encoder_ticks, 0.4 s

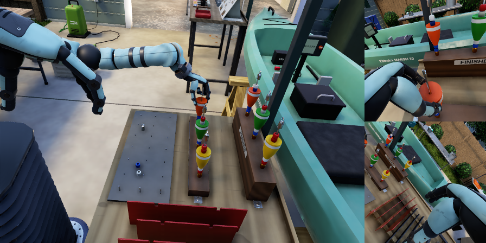R joints 146 91 -99 123 -108 97 -149, 408 -228 446, 0 0 -100, 100 0 0, 81, tips 13 -10 103, 18 89 104, 3 90 105. L joints 61 32 -21 58 63 -69 66, 721 219 133, 13 -49 -86, -94 -34 6, 23, tips 13 -13 105, 13 -60 105, 5 -38 53. Torso joints 240. Base. Camera 515 -477 616, 15 76 -63, 99 -14 7
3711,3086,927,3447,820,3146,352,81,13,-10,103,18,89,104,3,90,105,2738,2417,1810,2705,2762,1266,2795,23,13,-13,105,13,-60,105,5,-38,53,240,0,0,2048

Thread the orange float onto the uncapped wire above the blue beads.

3710,3086,927,3447,820,3146,352,81,13,-10,103,18,89,104,3,90,105,2735,2416,1809,2705,2759,1271,2794,8,14,-25,103,14,-49,103,5,-37,53,240,0,0,2048
